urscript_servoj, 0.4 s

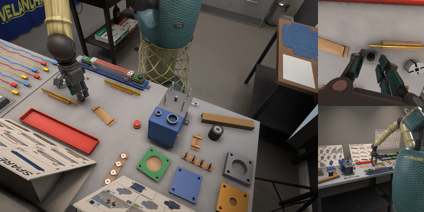R joints 156 33 -15 108 -34 -43 46, 621 -560 54, -1 -1 -100, -76 -65 1, 39. Torso joints 550. Base. Camera 1212 -364 668, -60 18 -78, 19 98 8
servoj([2.7250, 0.5817, -0.2694, 1.8820, -0.5973, -0.7557, 0.8057])
rq_move(166)
set_torso([0.550])
set_base([0.000, 0.000, 0.0000])

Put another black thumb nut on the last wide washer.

servoj([2.7226, 0.5895, -0.2709, 1.8872, -0.5974, -0.7384, 0.8046])
set_base([0.000, 0.000, -0.0001])
